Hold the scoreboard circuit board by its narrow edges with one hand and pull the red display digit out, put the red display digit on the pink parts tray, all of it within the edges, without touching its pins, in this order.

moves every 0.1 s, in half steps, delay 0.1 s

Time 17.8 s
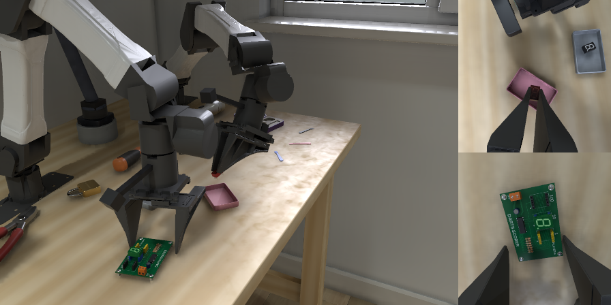C525 R471609394502599488402504519075 L495597436470584455433515573012

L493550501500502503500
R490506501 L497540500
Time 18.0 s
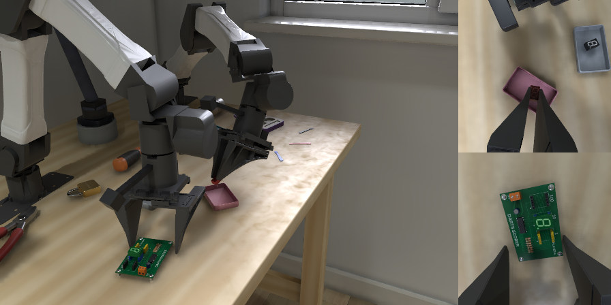C525 R471609394502599488402504519075 L495601436469584455433515573012

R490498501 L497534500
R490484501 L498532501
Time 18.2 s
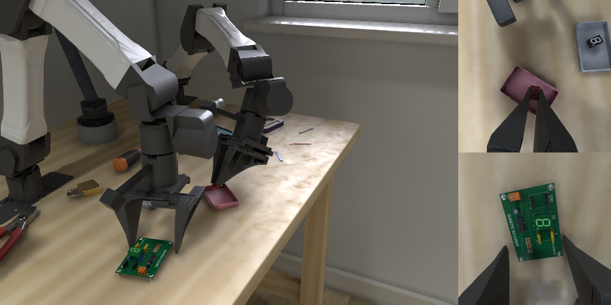C525 R471609394501599488402504519075 L495603436469584454433515573012

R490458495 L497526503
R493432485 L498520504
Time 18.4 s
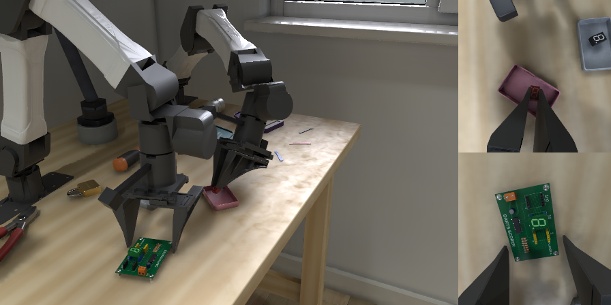C525 R469609395499599489402501519075 L495605436469584454433515573012

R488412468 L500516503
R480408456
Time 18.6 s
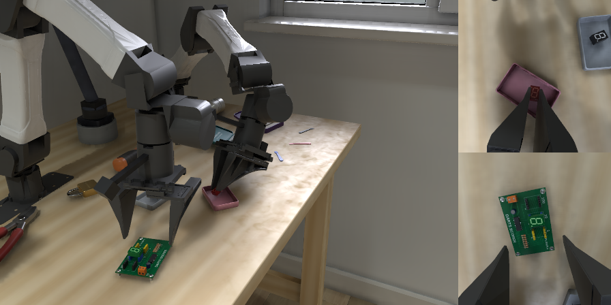C525 R469603393499599489402501519075 L494606436469583454433515573012

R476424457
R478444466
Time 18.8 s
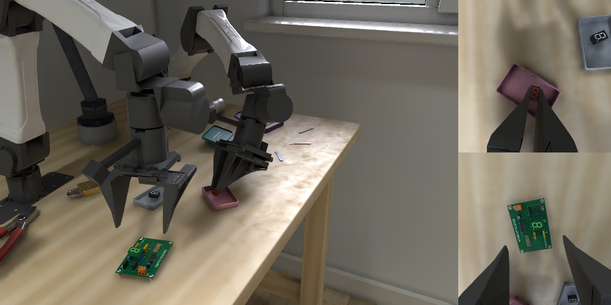C525 R467595389500599488402502519075 L494606436469583454433515573012

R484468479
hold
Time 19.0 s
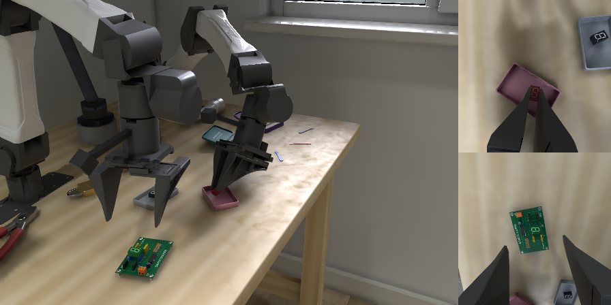C525 R465591387499599488402502519075 L494606436469583454433515573012

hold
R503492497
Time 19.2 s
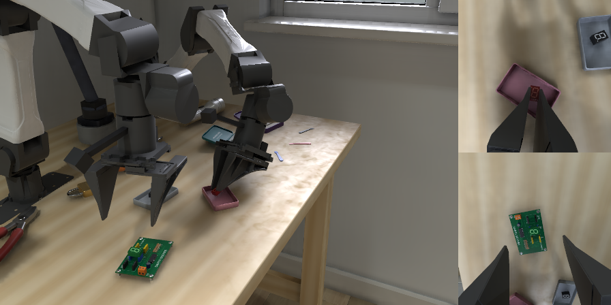C525 R464590386499599488402501519075 L494606436469583454433515573012

R503492497500500497500
L500514503501500502513
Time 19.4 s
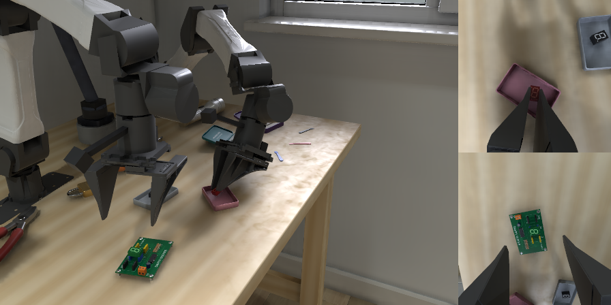C525 R464590386499599488402501519075 L495606436469583454433515573012

hold
L498512504
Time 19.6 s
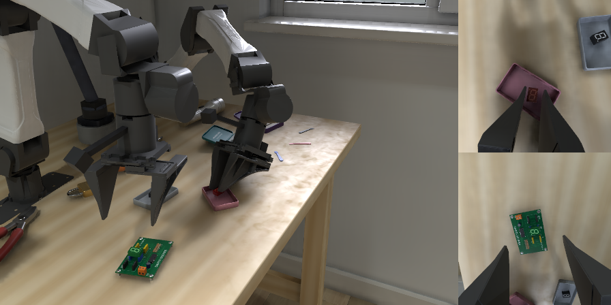C525 R464590386499599489402501519075 L495606436469583454433515573025

hold
hold
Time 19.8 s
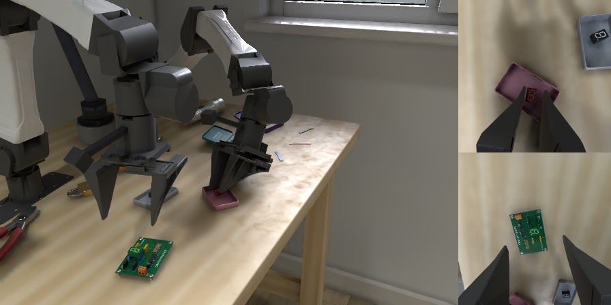C525 R464590386499599488402501519075 L494607436469583454433515573025

L501500502
L501490502
L504470505
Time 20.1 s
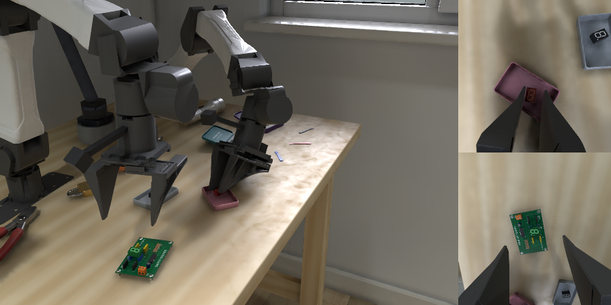C525 R464590386499599488402501519075 L494607436469583454433515573025

L508444509
L514418517
